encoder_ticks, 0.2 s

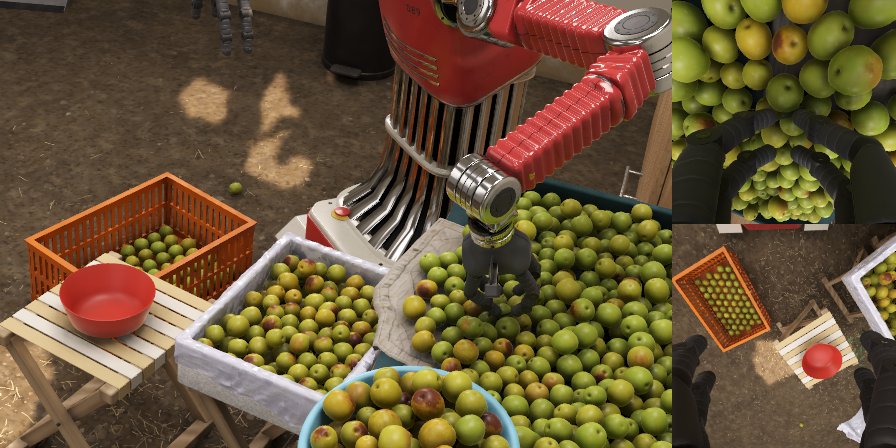R joints 135 10 -85 92 108 -97 -7, 543 40 751, 0 0 -100, 0 100 0, 126, tips 18 -74 147, 18 74 147, -18 74 147, -18 -74 147. L joints 47 107 -44 92 107 -91 133, 331 653 577, -40 -8 -91, 74 -61 -28, 13, tips 18 14 147, 18 -14 147, -18 -14 147, -18 14 147. Torso joints 68. Camera 1169 1619 1502, -41 -73 -55, -90 43 10
3589,2167,1077,3089,3277,942,1968,126,18,-74,147,18,74,147,-18,74,147,-18,-74,147,2588,3263,1550,3094,3260,1007,3559,13,18,14,147,18,-14,147,-18,-14,147,-18,14,147,68

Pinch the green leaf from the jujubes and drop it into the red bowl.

3589,2167,1077,3090,3277,943,1968,126,18,-74,147,18,74,147,-18,74,147,-18,-74,147,2589,3262,1544,3089,3264,1013,3557,12,18,14,147,18,-15,147,-18,-15,147,-18,15,147,68
